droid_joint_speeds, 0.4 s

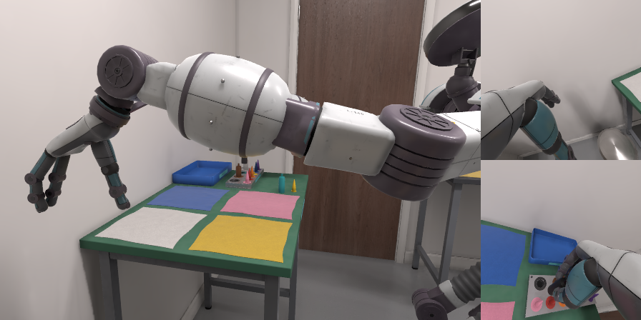R joints 101 39 -54 95 40 -101 66, 862 -246 163, -2 1 -100, 88 -48 -2, 18, tips 21 37 153, 30 75 155, 6 75 155. L joints 118 51 -65 52 -113 70 -170, 954 610 215, 0 0 -100, -98 -20 0, 119, tips 21 13 152, 30 -130 154, 6 -130 154. Torso joints 372. Base. Camera 535 1078 413, 25 -95 -21, -97 -25 0

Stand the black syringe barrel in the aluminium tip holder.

[0.02, -0.16, -0.05, -0.30, -0.13, 0.07, 0.05, 0.98, 0.003, 0.000, 0.000, 0.000, 0.000, 0.000, 0.000, 0.000, 0.000, 0.00, 0.00, 0.00, 0.01, 0.00, 0.00, 0.00, 0.00, 0.000, 0.000, 0.000, 0.000, 0.000, 0.000, 0.000, 0.000, 0.000, -0.001, 0.000, 0.000, 0.000]
